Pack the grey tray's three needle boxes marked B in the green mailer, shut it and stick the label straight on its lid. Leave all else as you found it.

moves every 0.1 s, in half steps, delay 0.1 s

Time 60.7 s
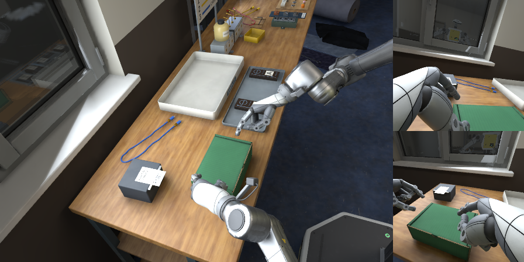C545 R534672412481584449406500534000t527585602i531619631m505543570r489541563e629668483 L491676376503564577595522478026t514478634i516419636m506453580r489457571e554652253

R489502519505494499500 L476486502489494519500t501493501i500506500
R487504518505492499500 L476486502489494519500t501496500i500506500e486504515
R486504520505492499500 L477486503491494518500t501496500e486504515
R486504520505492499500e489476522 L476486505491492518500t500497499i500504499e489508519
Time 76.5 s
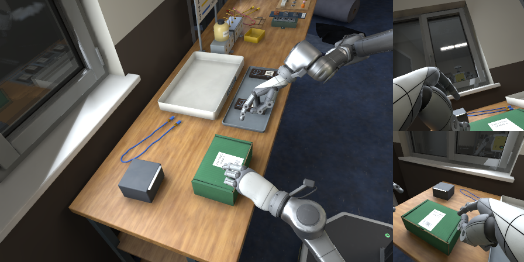C545 R540667426488587452403500523000t527585602i531619631m505543570r489541563e635655497 L511668372453558566566573482030t513482634i516417635m507453580r489457571e588676258

done
